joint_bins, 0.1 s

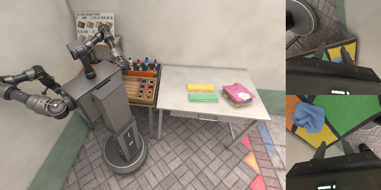R joints 113 28 -106 129 -68 4 100, 448 -150 1010, 14 12 -98, -99 1 -14, 49. L joints 113 29 -106 128 -68 4 100, 448 154 1010, 13 -12 -98, 99 1 13, 49. Torso joints 732. Base. Camera -652 292 1855, 46 -49 -74, -77 -64 -6

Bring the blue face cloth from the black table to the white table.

126 128 127 121 128 128 124 115 128 128 128 127 128 128 126 113 128 128 128 128
